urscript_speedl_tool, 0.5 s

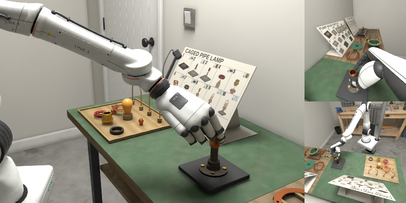R 169 421 859, 52 80 30, 50 0 -87, 13, tips 22 42 176, 22 88 178, 9 64 89, -14 61 80, -31 60 72. Camera 554, 0 35 94, 100 1 0

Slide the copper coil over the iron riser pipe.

speedl(in_tool([-0.015, 0.001, 0.019, 0.00, 0.00, 0.00]), a=5)
rq_move(255)
set_thumb([-0.002, 0.000, 0.002])
set_index([0.000, 0.000, 0.000])
set_middle([0.000, 0.000, 0.000])
set_ring([0.000, 0.000, 0.000])
set_little([0.000, 0.000, 0.000])
